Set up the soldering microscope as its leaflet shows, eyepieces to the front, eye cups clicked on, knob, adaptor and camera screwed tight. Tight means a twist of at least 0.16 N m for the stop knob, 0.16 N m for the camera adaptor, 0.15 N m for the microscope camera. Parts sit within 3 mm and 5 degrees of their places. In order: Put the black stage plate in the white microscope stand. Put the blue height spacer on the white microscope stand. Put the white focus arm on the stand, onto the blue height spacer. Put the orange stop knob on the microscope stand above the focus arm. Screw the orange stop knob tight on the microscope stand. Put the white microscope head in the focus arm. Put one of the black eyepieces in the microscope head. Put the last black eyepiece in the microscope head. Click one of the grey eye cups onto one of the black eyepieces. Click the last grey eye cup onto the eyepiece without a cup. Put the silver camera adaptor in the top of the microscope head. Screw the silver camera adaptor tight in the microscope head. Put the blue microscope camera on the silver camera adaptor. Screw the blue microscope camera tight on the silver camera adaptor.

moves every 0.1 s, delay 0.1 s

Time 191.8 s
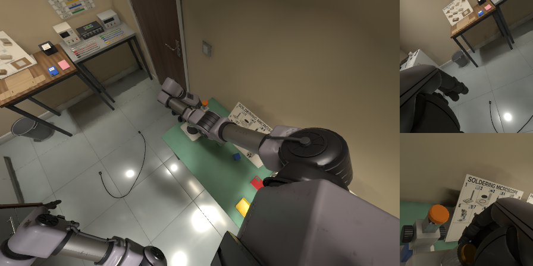C566 R490683382501600501600499502027t515526624i522568626m505568625r488562621l469563609e511623315 L380642235500600500584500446096t515512623i526395624m505394625r484394622l460398603e460641199 E443566

R500500500499497500500t500499500i500501500m500501500r500501500l500501500
R500500500500495500500
R500500500500484500500t499500500i500501500m500502500r500502500l500502500
R500500500500466500500t500499500i500501500r500502500l500502500
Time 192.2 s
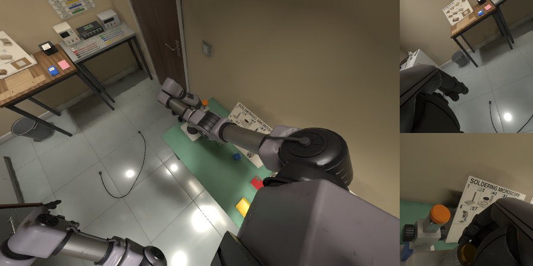C566 R490683382501600501600499510031t516524624i523570626m505570625r488563621l469563609e514626313 L380642235500600500584500446096t515512623i526395624m505394625r484394622l460398603e460641199 E443566

R500501499500454499500t500495500i500505500m500505500r499506500l499505500
R501501499500449499500r499509500l498509500
R501500500500449500500m500503500r499509500l498509500
R501500500500448500500i500500499
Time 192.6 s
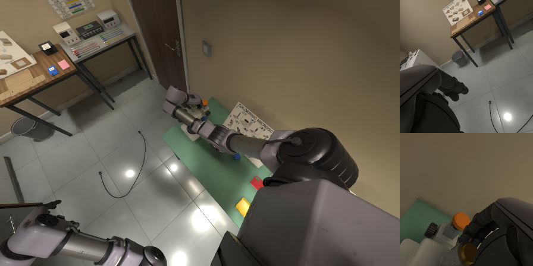C566 R490681382501600500571499570039t515520624i523574626m505574626r487570621l467571609e530639303 L380640235500600500584500446096t515512623i526395624m505394625r484394622l460398603e460639199 E443566

R500500500500449500500m500499500
R500500500500449500500
R501499500500450500500
R501500500499448500500t500501500
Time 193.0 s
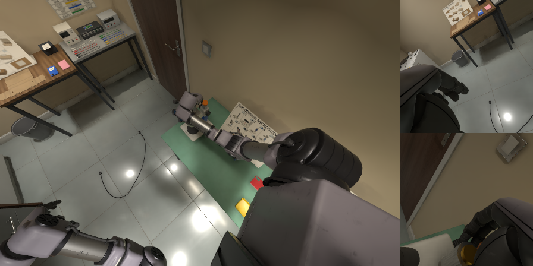C566 R490682382502600501502499600040t515519624i523574625m505574625r487574621l466574609e550644300 L380640235500600500584500446096t515512623i526395624m505394625r484394622l460398603e460639199 E443566

R500500501499449501500
R500499501499449501500
R501499501499449501500
R501500501499449501500
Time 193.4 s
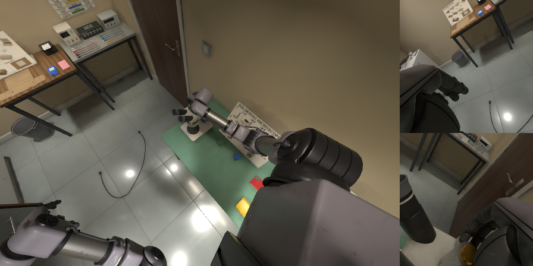C566 R491683381502600501433501574039t516520624i523574625m505574625r487574621l466574609e568640310 L380642235500600500584500446096t515512623i526395624m505394625r484394622l460398603e460641199 E443566

R500499501498449501500
R500499501498450500500
R500499502499450500500
R500499502498448500500
